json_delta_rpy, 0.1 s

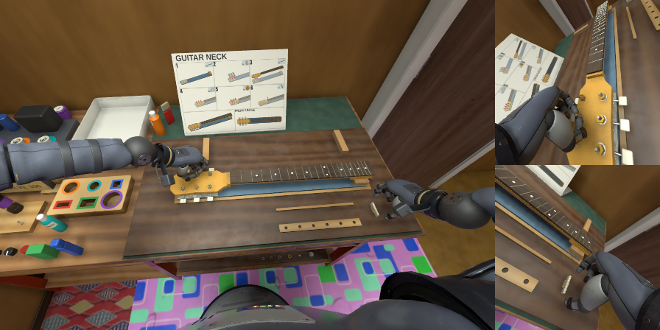R 334 -457 906, 0 0 -100, 100 -9 0, 36, tips 15 11 125, 15 82 126, 6 43 74, -10 40 66, -22 39 60. L 530 92 906, 2 -3 -100, -49 87 -4, 2, tips 20 -33 106, 18 -57 108, 7 -44 68, -10 -40 60, -21 -40 54. Base. Head -9 54. Camera 123 -11 1493, 58 -9 -81, -16 -99 0

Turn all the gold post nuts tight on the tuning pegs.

{"left": {"rotation": {"roll": 0.1, "pitch": 0.0, "yaw": -3.0}, "grip": 0.00, "middle": {"middle_x": 0.0, "middle_y": 0.0, "middle_z": -0.9}, "little": {"little_x": -0.3, "little_y": -0.3, "little_z": -1.5}}}
